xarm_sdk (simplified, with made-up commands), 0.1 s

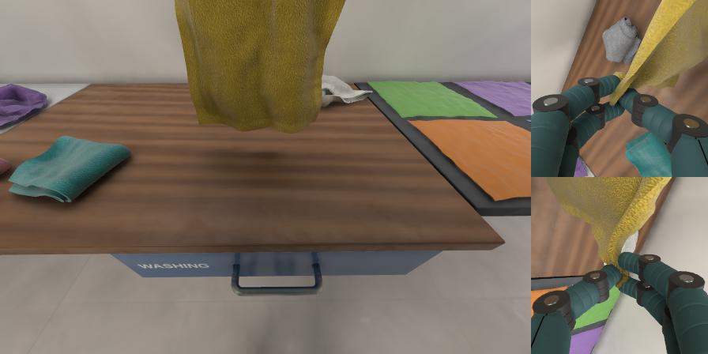R 502 -99 1091, 61 1 -79, 72 42 56, 0, tips 0 -7 147, 12 7 148, -12 5 147. L 501 111 1097, 62 1 -78, -71 -42 -57, 0, tips 0 8 145, 12 -7 148, -12 -2 147. Base. Head 0 45. Camera 189 0 1034, 71 0 -71, 0 -100 0
right.set_servo_cartesian([501.9, -98.7, 1090.7, 145.0, 14.3, 110.7])
right.set_gripper_position(0)
right.move_thumb(0.0, -7.2, 146.6)
right.move_index(11.5, 6.9, 148.0)
right.move_middle(-11.5, 4.8, 147.1)
left.set_servo_cartesian([500.6, 110.8, 1096.7, -144.0, -14.9, -69.6])
left.set_gripper_position(0)
left.move_thumb(0.0, 8.0, 145.4)
left.move_index(11.5, -7.2, 147.6)
left.move_middle(-11.5, -2.2, 146.6)
base.move(0.0, 0.0, 0.0)
head.move(0.1, 45.0)

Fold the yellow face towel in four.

right.set_servo_cartesian([501.9, -100.1, 1090.0, 145.1, 14.4, 110.7])
right.move_thumb(0.0, 12.5, 136.8)
right.move_index(11.5, -9.4, 140.5)
right.move_middle(-11.5, -9.5, 140.5)
left.set_servo_cartesian([500.6, 111.2, 1096.5, -144.0, -14.9, -69.5])
left.move_thumb(0.0, -8.6, 137.2)
left.move_index(11.5, 7.9, 140.1)
left.move_middle(-11.5, 10.9, 139.8)
